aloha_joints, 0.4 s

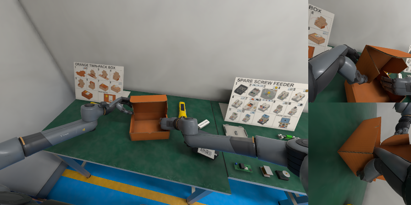R joints 57 47 -92 98 9 -18 7, 584 3 835, 68 1 -74, -8 100 -6, 4, tips 13 38 121, 24 57 123, 6 59 123, -14 61 121. L joints 14 73 -43 100 -14 12 143, 580 218 959, 15 -84 -52, -99 -13 -7, 51, tips 17 -11 124, 26 -78 125, 6 -78 125, -15 -79 121. Torso joints 683. Base. Head 9 43. Camera 129 13 1443, 72 12 -68, 16 -99 0
[0.236, 1.281, -0.742, 1.744, -0.239, 0.213, 2.491, 0.53, 0.017, -0.011, 0.124, 0.026, -0.078, 0.125, 0.006, -0.078, 0.125, -0.015, -0.079, 0.121, 1.003, 0.820, -1.612, 1.703, 0.155, -0.313, 0.130, 0.04, 0.013, 0.038, 0.121, 0.024, 0.057, 0.123, 0.006, 0.059, 0.123, -0.014, 0.061, 0.121, 0.683, 0.000, 0.000, 0.000, 0.159, 0.750]

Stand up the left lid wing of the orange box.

[0.531, 1.332, -1.037, 1.671, -0.223, 0.240, 2.683, 0.34, 0.017, -0.024, 0.124, 0.026, -0.071, 0.125, 0.006, -0.071, 0.125, -0.015, -0.071, 0.121, 0.996, 0.805, -1.616, 1.684, 0.156, -0.332, 0.134, 0.00, 0.021, 0.062, 0.110, 0.024, 0.044, 0.118, 0.006, 0.054, 0.121, -0.014, 0.056, 0.120, 0.682, 0.000, 0.000, 0.000, 0.162, 0.749]
